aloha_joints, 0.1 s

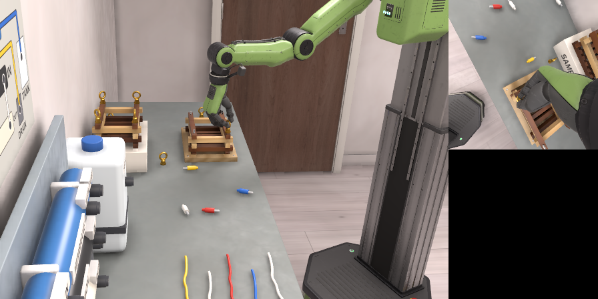R joints 50 1 44 -93 -8, 602 -165 128, -58 -8 -81, 80 10 -59, 5, tips 15 37 125, 20 58 127, 4 56 127, -10 40 66. Torso joints 871. Base. Camera 1399 1189 784, -45 -78 -43, -87 48 5
[0.870, 0.009, 0.771, -1.624, -0.140, 0.05, 0.015, 0.037, 0.125, 0.020, 0.058, 0.127, 0.004, 0.056, 0.127, -0.010, 0.040, 0.066, 0.871, 0.000, 0.000, 0.000]

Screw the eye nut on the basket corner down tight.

[0.859, 0.020, 0.790, -1.644, -0.005, 0.00, 0.016, 0.057, 0.118, 0.020, 0.050, 0.125, 0.004, 0.047, 0.123, -0.010, 0.040, 0.066, 0.871, 0.000, 0.000, 0.000]
